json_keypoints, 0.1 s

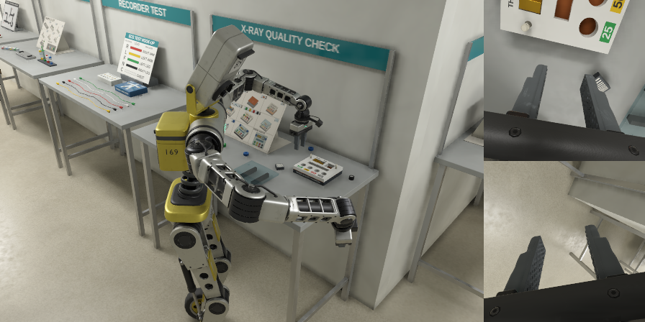R 498 -306 125, 17 50 -85, 0 86 50, 45. L 440 354 115, 0 0 -100, -69 -72 0, 38. Base. Camera 189 -1338 984, -1 87 -49, 100 1 0
{"right": {"points": [477.7, -365.4, 227.5, 498.4, -333.8, 109.1, 498.6, -278.0, 141.8]}, "left": {"points": [439.5, 354.8, 234.6, 419.6, 333.7, 114.7, 459.5, 375.3, 114.6]}, "base": [0.0, 0.0, 0.000]}

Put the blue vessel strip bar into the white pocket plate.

{"right": {"points": [477.6, -365.4, 227.7, 498.3, -333.8, 109.3, 498.5, -277.9, 141.9]}, "left": {"points": [439.5, 355.0, 234.4, 419.5, 333.8, 114.5, 459.4, 375.4, 114.3]}, "base": [-3.2, 0.0, 0.020]}
